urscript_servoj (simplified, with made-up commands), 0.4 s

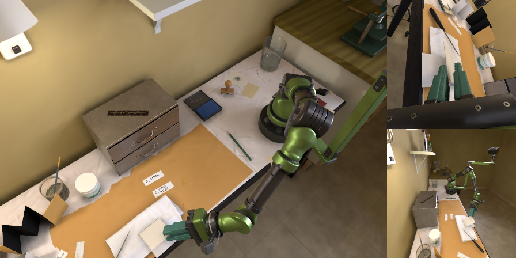R joints -56 53 -21 91 107 -48 88, 541 250 74, 86 -30 -41, 19 -55 81, 14. Camera 566 492 921, -22 -53 -82, -93 37 0
servoj([-0.9858, 0.9302, -0.3632, 1.5807, 1.8704, -0.8450, 1.5375])
rq_move(217)

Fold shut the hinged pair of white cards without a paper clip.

servoj([-0.9038, 0.8105, -0.2395, 1.6543, 1.8258, -0.9039, 1.5447])
